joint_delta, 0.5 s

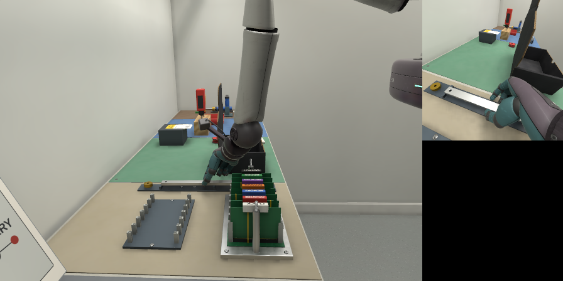R joints 3 78 -7 93 48 -35 41, 582 -170 30, 50 5 -87, 10 -99 0, 12, tips 15 28 124, 15 66 125, 7 44 73, -10 40 65, -21 39 59. Torso joints 906. Base. Camera 410 644 385, 18 -95 -27, -98 -17 -3

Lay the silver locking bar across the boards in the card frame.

R501505501498497498502494t500504501i500497501m500500501r500500500l500500500 B500500500
